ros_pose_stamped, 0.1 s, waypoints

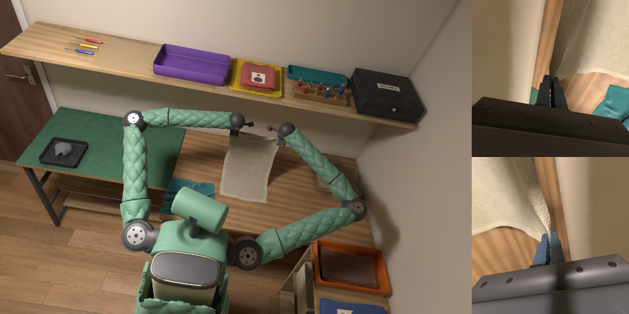R 758 -371 339, 54 0 -84, 84 -1 54, 4. L 760 -108 340, 54 0 -84, -84 0 -54, 4. Base. Camera -565 -65 1547, 68 -4 -73, 9 -99 15
right_pose: {position: {x: 0.7582, y: -0.3714, z: 0.3387}, orientation: {x: 0.681, y: 0.675, z: 0.202, w: 0.200}}
right_gripper: {position: 0.0040}
left_pose: {position: {x: 0.7600, y: -0.1083, z: 0.3402}, orientation: {x: -0.677, y: 0.681, z: -0.198, w: 0.198}}
left_gripper: {position: 0.0042}
base: {forward: 0.0000, left: 0.0000, turn_left: 0.000}

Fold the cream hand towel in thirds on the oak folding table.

right_pose: {position: {x: 0.8288, y: -0.3748, z: 0.2687}, orientation: {x: 0.691, y: 0.682, z: 0.168, w: 0.170}}
right_gripper: {position: 0.0015}
left_pose: {position: {x: 0.8306, y: -0.1117, z: 0.2702}, orientation: {x: -0.685, y: 0.688, z: -0.171, w: 0.168}}
left_gripper: {position: 0.0020}
base: {forward: -0.0002, left: -0.0001, turn_left: 0.000}
